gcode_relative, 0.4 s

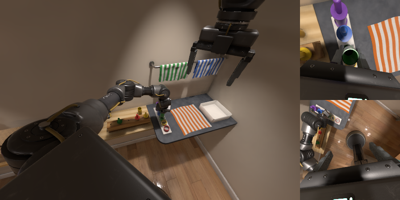R 454 56 618, 0 0 -100, 0 -100 0, 110. L 641 272 110, 34 16 -93, 41 -91 0, 37. Base. Head 35 44. Camera 118 47 778, 60 41 -69, 57 -82 0

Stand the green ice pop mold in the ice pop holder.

T2 G91 G1 X-0.8 Y0.1 Z-9.5 A0.0 B0.0 C0.0 S32.8
